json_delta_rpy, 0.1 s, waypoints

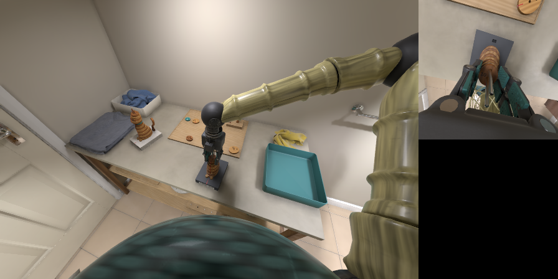R 506 16 148, 0 0 -100, -33 -94 0, 36. Base. Head 4 46. Camera 130 5 657, 69 5 -72, 7 -100 0

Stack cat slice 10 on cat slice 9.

{"arm": {"position": {"x": 0.1, "y": -0.2, "z": 0.2}, "rotation": {"roll": 0.2, "pitch": -0.1, "yaw": 0.7}, "grip": 0.47}, "head": {"pan": -0.4, "tilt": -0.2}}
